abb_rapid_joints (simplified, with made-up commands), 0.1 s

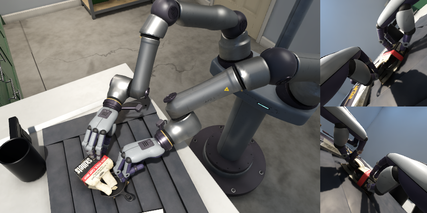R joints 6 59 88 -42 -41 4, 768 -179 70, 58 30 -76, 67 35 65, 27, tips 17 29 137, 24 72 138, 6 73 137, -13 68 134. L joints -26 70 64 42 -30 -68, 762 -63 78, 61 4 -79, -74 37 -56, 0, tips 17 -41 136, 23 -56 137, 6 -54 137, -11 -27 70. Camera 885 215 745, -45 -46 -77, -72 70 1
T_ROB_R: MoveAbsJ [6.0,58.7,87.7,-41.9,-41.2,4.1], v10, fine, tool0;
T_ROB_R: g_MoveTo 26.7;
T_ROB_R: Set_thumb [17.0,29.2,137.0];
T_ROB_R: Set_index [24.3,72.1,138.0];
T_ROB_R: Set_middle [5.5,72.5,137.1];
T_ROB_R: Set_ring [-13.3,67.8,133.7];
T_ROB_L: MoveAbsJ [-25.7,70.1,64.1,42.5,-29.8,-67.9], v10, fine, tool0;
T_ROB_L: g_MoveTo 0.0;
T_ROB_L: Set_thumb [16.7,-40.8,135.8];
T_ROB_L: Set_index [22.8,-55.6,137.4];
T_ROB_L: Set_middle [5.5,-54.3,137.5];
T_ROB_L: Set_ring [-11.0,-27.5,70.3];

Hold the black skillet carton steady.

T_ROB_R: MoveAbsJ [6.0,58.8,87.5,-42.0,-41.1,4.2], v20, fine, tool0;
T_ROB_R: g_MoveTo 11.7;
T_ROB_R: Set_thumb [16.7,34.4,136.1];
T_ROB_R: Set_index [24.4,68.2,137.0];
T_ROB_R: Set_middle [5.5,71.3,136.7];
T_ROB_R: Set_ring [-13.4,66.3,133.3];
T_ROB_L: MoveAbsJ [-26.2,71.5,63.7,39.9,-30.9,-61.1], v150, fine, tool0;
T_ROB_L: Set_thumb [17.1,-64.2,125.8];
T_ROB_L: Set_index [21.8,-39.8,130.6];
T_ROB_L: Set_middle [5.5,-42.3,130.5];
T_ROB_L: Set_ring [-10.9,-27.5,70.2];
